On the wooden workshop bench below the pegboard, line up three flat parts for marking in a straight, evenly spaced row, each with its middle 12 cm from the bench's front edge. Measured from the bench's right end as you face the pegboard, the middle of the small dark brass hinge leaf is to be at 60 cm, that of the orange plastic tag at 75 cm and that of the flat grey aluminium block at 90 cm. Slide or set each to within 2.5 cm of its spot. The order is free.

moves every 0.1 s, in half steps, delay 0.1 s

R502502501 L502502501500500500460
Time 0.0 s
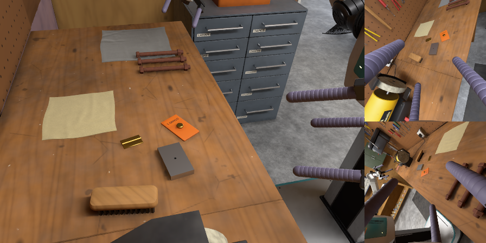C541 R503595500476532408404508528116e589518524 L551582341426546548565533568116e686588282

L496510507498500499460
L483522516498500499460
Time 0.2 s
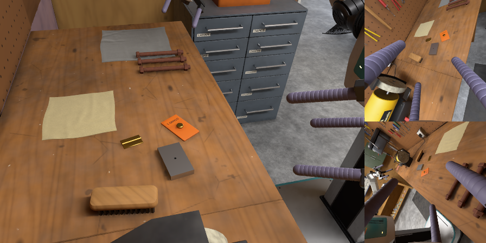C541 R503595500476532408404508528116e589518524 L550582341426546548565534568102e686588283

L467538528496498499460
L453552538494496498460
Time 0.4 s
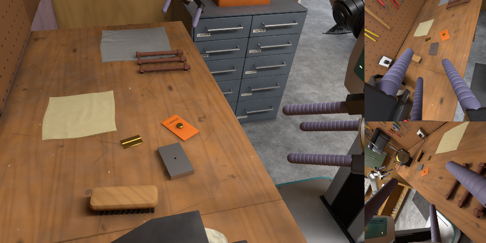C541 R503595500476532408404508528116e589518524 L548585343426547548565534568067e685586282

L447562547494498498475
L444566548492498500500
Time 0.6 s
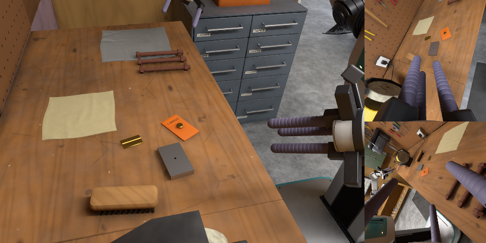C541 R503595500476532409404508528116e589518524 L542591348426549546565535568031e680581282

L442568548492496500500
R504500501 L442568550492496498500
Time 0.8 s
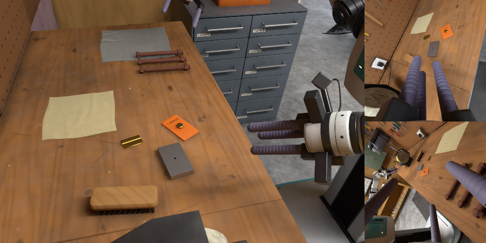C541 R503596500476532409404508528116e589518523 L535599353426551544564537567031e673574282

L442566550492496498500
L442566548494496500500
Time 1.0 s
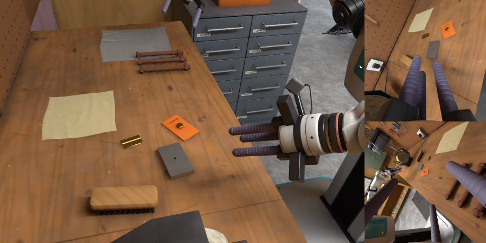C541 R503595500476532409404508528116e589518523 L528606358426553541564538567031e664567283

L442566548494496500500
L445564546492496498500
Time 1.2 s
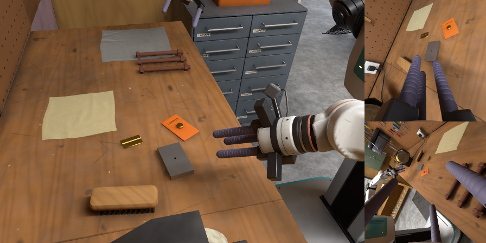C541 R503596500476532408404508528116e589517523 L522614364426554539563539567031e653561286

L453554538
L464540529496498501500
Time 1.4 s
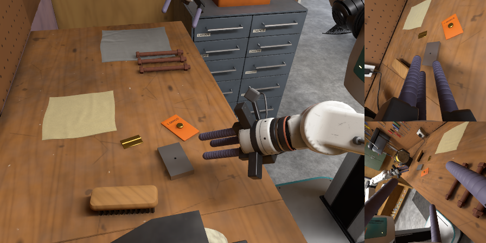C541 R503596500476532409404508528116e590517524 L515620369426556537563540566031e642559290

L480524517
hold
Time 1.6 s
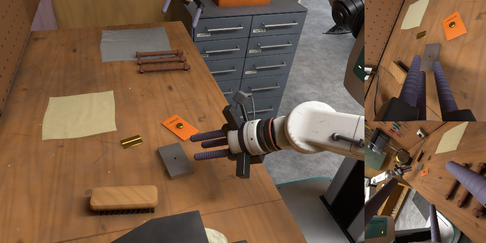C541 R503596500476532408404508528116e590517524 L512624372426557536563541566031e635560292

hold
hold
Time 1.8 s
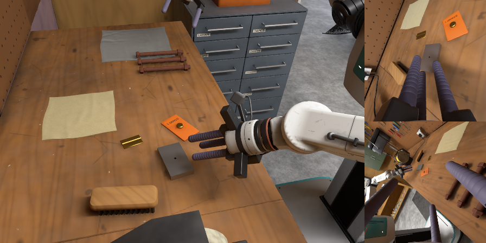C541 R503595500476532408404508528116e590517524 L511624372426557535563541566031e634560292

L502502501
hold
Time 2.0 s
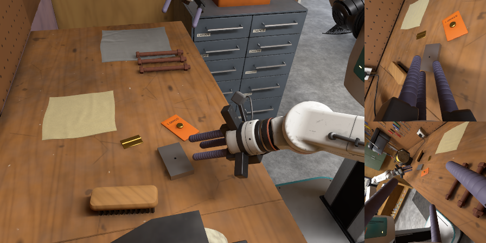C541 R504595500476532408404508528116e590517524 L512624372425556535563541566031e634560292

hold
L504504499
L504504499
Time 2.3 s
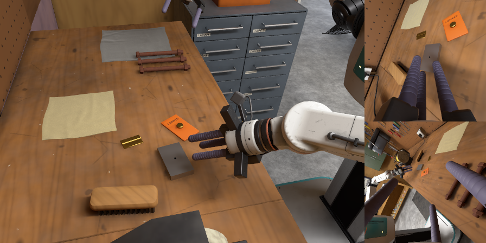C541 R503596500476532408404509528116e590517524 L511624372425557535563541566031e634560292

hold
hold
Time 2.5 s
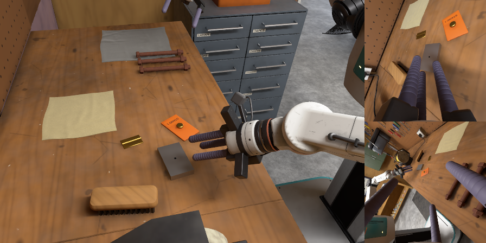C541 R503595500476532408404508528116e590517524 L512625372425556535563541566031e634561292

L487510509
L470520516
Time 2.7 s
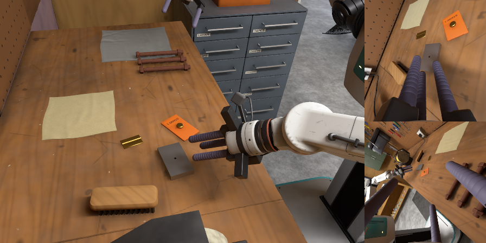C541 R503595500476532408404508528116e590517524 L511625372425556535563541566031e634561292

L458526521
L454528522
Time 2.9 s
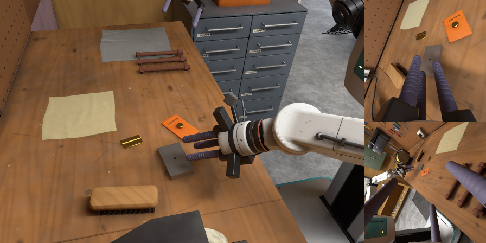C541 R503595500476532408404508528116e590517524 L507627374426557535563541566031e630561294

L461528520
L470526516
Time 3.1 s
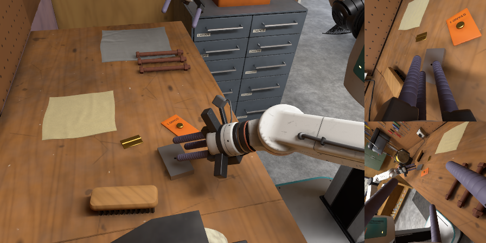C541 R503596500476532408404509528116e590517524 L501631376426557535563541566031e624562297

L485522510
L495522503
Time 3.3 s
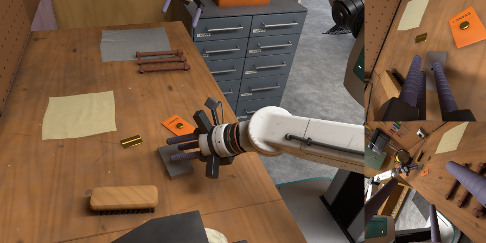C541 R503596501476532408404508528116e590517524 L498633378426557535563541566031e620564299

L501522498
L502520499
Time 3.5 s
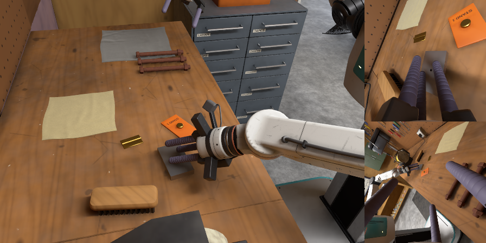C541 R503595501476532408404508528116e590517524 L498635378426557535563541566031e618566299

L502516499
hold
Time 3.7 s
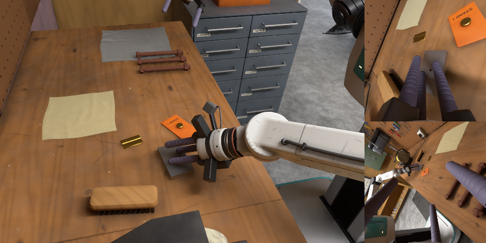C541 R504595501476532408404508528116e590517524 L498636378425556536562542566031e618567299

hold
L521516500
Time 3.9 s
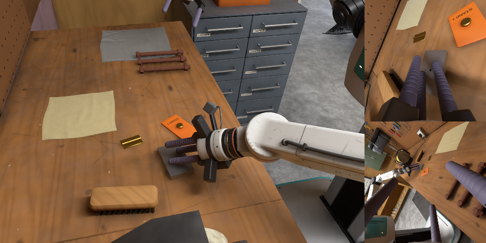C541 R504595501476532408404508528116e590517524 L498636378425556536562542566031e618568299

L542516500499500496500
L565516500497500495500
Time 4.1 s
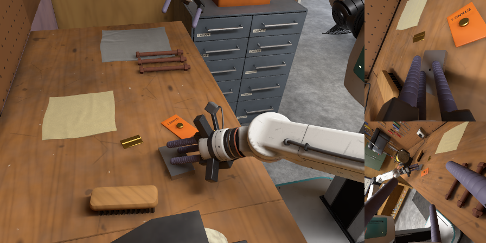C541 R503596501476532408404509528116e589518524 L500636378425556536562542566030e619568298

L579516502497500495500
L582516503
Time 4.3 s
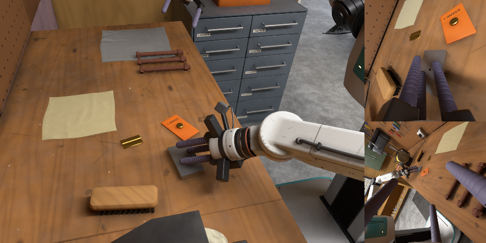C541 R503596501476532408404509528116e589518524 L507636379425556535562542566030e623569296

L576516503499500496500
L562516501498500493500
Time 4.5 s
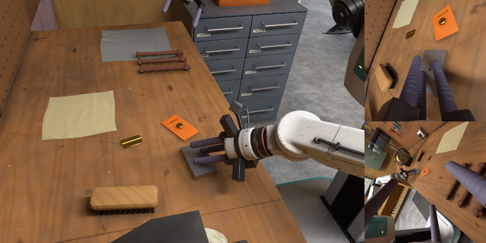C541 R504595501476532408404508528116e590517524 L515636379425557535563542566030e628570293

L548516501e521496492
L529516502
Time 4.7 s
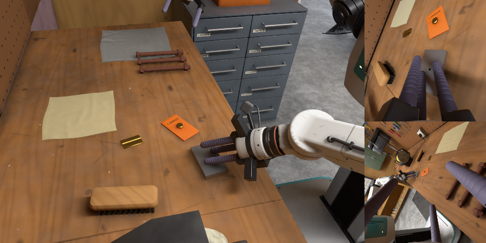C541 R504595500476532408404508528116e589518524 L520636379426558534563541566030e632570291

hold
L508516500
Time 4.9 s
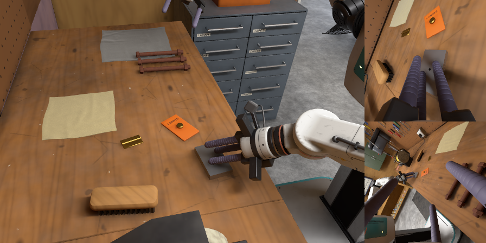C541 R503595501476532408404508528116e589518524 L522636379426558534563541566030e634571290

hold
L508512500
L508498500
L508480502499500498508
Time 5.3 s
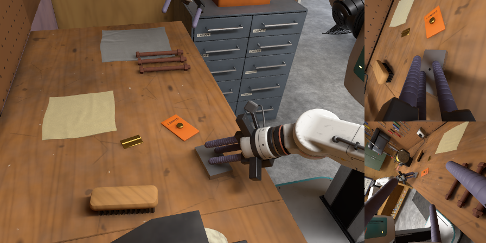C541 R503596501476532408404508528116e589518524 L522636379426558534563541566030e634571290

L500458515
L493452531500500500500
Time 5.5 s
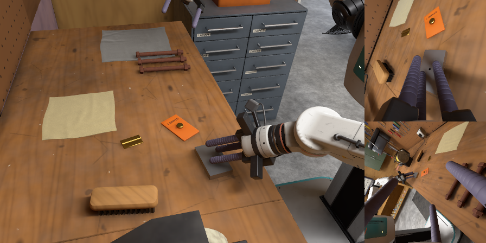C541 R503596500476532408404509528116e590518524 L523634379427559534563541566031e635569290

L484472556501502502500
L476494574
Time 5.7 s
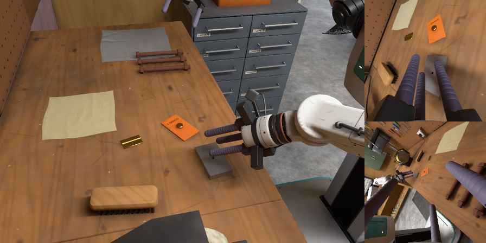C541 R504595500476532408404508528116e590517524 L522628382427559534563541566038e633565291

L473504579501500502500
L476502574
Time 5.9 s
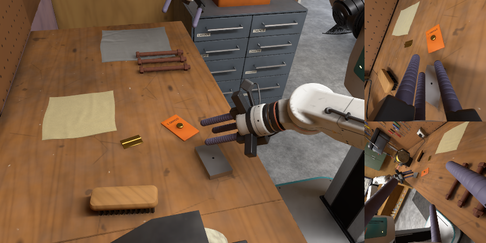C541 R504595500476532408404508528116e590517524 L519627390427558535564541565038e626564295

L483500558501500502500
L490500541
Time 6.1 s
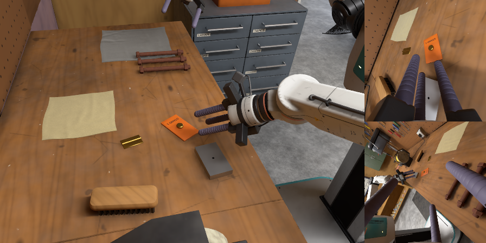C541 R503596501476532408404509528116e590517524 L515628399426558535563541566038e618564300

L496500520
hold
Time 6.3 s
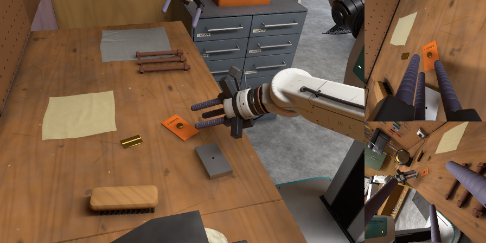C541 R503596501476532408404509528116e590517524 L514628404426557535563541566038e614564303

hold
hold
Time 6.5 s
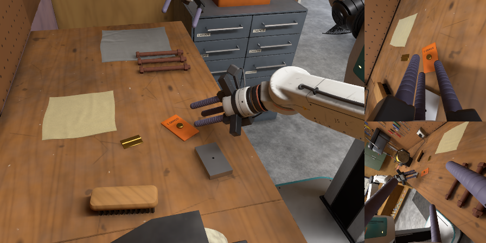C541 R503595501476532408404508528116e590517524 L514627405426557535563541566038e613564304

hold
L504502499
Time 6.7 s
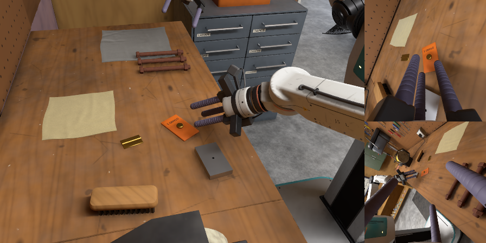C541 R503595501476532408404508528116e590517524 L514627405426557535563541566038e613564304

L505502497
hold
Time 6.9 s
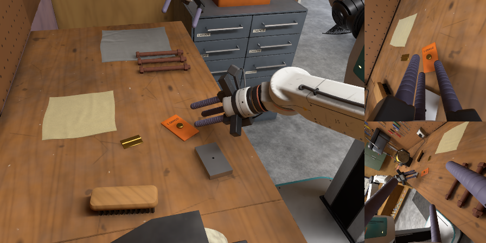C541 R503596501476532408404509528116e590517524 L514627405426557535563541566038e613564304

hold
hold
L485510508
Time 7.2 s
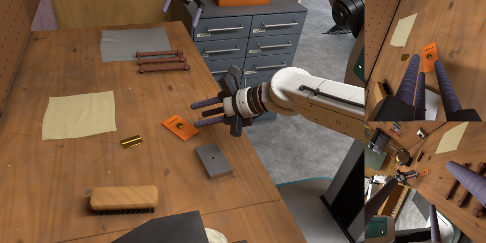C541 R503595501476532408404508528116e590517524 L514627404426557535563541566038e613564304

L468518516
L456524523
